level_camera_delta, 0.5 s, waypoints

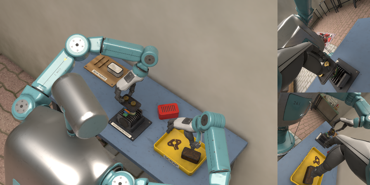R 178 1498 976, -1 100 0, -76 -1 65, 96, tips 15 -11 123, 21 104 124, 4 104 125. L -38 1505 1189, 0 100 1, 85 -1 53, 27, tips 15 -26 124, 21 -67 125, 4 -67 126. Base. Camera 1680, 1 78 63, 100 -1 0

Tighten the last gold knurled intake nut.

R500500500t500500500i500500500m500500500 L500499497499364499501t500501501i500499500m500499499 B500500500
